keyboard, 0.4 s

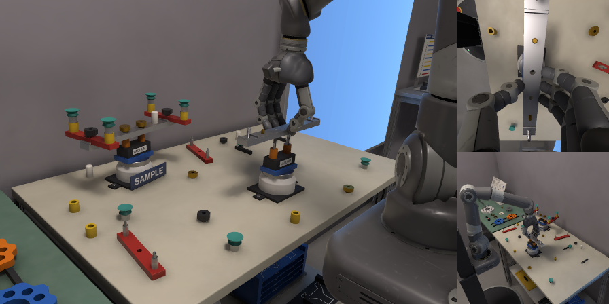R 148 248 900, -2 100 2, -72 -3 69, 26, tips 0 -27 175, 30 22 178, 0 22 178, -30 22 178. Base. Camera 428, 2 34 94, 100 -6 0

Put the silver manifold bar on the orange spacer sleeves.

> f2 x15
